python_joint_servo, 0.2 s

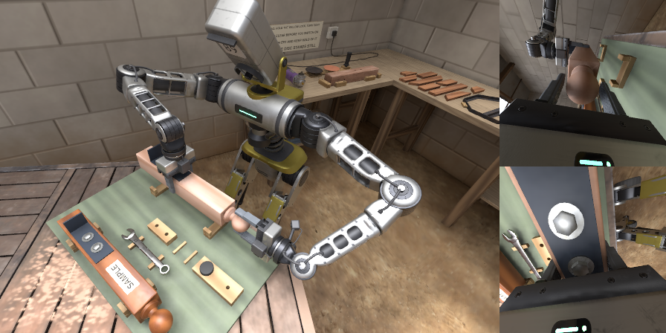R joints 108 27 -102 110 -76 81 -10, 380 -62 128, 0 0 -100, -100 0 0, 64. L joints 82 74 -111 101 7 64 144, 379 189 138, 1 -100 0, 8 0 -100, 64. Torso joints 324. Base. Camera 711 467 726, -60 -45 -66, -62 78 3
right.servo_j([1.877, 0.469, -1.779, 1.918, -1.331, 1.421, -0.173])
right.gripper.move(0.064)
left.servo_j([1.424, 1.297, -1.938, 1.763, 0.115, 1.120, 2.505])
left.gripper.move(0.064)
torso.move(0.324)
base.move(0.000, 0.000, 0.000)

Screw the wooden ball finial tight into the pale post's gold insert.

right.servo_j([1.884, 0.472, -1.771, 1.920, -1.323, 1.426, -0.173])
right.gripper.move(0.054)
left.servo_j([1.422, 1.298, -1.938, 1.764, 0.116, 1.121, 2.500])
